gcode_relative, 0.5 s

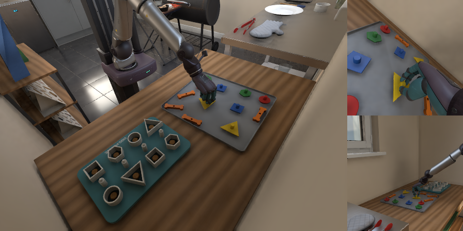R 616 119 36, 0 -1 -100, 99 13 -1, 9, tips 15 33 124, 24 58 125, 6 56 125, -10 40 64, -21 39 57. Base. Camera 1000 -356 564, -56 41 -72, 64 77 -7

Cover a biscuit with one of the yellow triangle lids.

G91 G1 X-8.3 Y-53.1 Z66.0 A0.3 B0.1 C1.4 S0.0
M100 (index) -0.1 -0.2 0.9
M100 (ring) 0.1 0.0 -4.4
M100 (little) -0.4 0.8 -3.1
